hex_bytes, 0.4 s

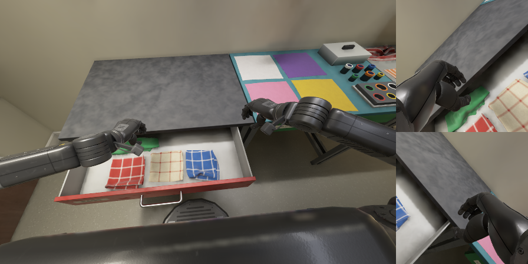R 200 460 348, -8 99 15, -45 -17 88, 30, tips 15 24 124, 21 69 125, 4 69 125, -12 69 122, -27 71 110. L -225 510 306, 4 98 20, -14 20 -97, 29, tips 15 -24 124, 21 -68 125, 4 -69 125, -12 -69 122, -28 -71 109. Base. Head -5 56. Camera 1411, 0 84 54, 100 0 0

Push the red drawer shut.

8017BF7DF7ED800800B0B80080080080080080080080080080080080080080080081E82C7D88177E1806B1880080080080080080080080080080080080080080080044F627800800800
